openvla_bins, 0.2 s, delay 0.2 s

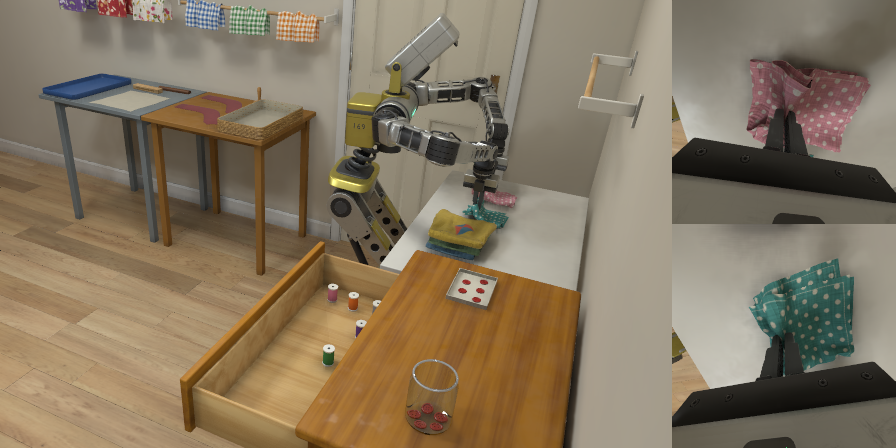R 495 -66 1985, -1 84 55, 91 24 -34, 5. L 573 -146 2146, -10 92 38, 91 24 -34, 4. Base. Camera 1644, 5 -88 -46

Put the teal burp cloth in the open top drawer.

130 124 125 128 128 128 6 130 124 125 128 128 128 4 128 128 128
